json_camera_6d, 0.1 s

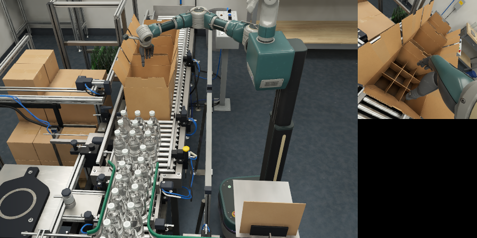R -198 -334 2047, -3 84 54, -1 -54 84, 94, tips 16 -7 125, 21 101 126, 4 104 126, -12 102 122, -28 101 104. Base. Camera 1436, -3 -76 -65
{"arm": {"position": [-0.198, -0.334, 2.047], "rotation": [-1.000, -0.018, -0.023, -0.010, -0.536, 0.844], "gripper": 0.094, "thumb": [0.016, -0.007, 0.125], "index": [0.021, 0.101, 0.126], "middle": [0.004, 0.104, 0.126], "ring": [-0.012, 0.102, 0.122], "little": [-0.028, 0.101, 0.104]}, "base": [0.000, 0.000, 0.000]}

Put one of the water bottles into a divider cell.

{"arm": {"position": [-0.189, -0.309, 1.998], "rotation": [-0.986, -0.002, -0.167, -0.142, -0.522, 0.841], "gripper": 0.086, "thumb": [0.015, -0.002, 0.125], "index": [0.021, 0.095, 0.126], "middle": [0.004, 0.095, 0.126], "ring": [-0.012, 0.096, 0.122], "little": [-0.028, 0.097, 0.106]}, "base": [0.000, 0.000, 0.001]}
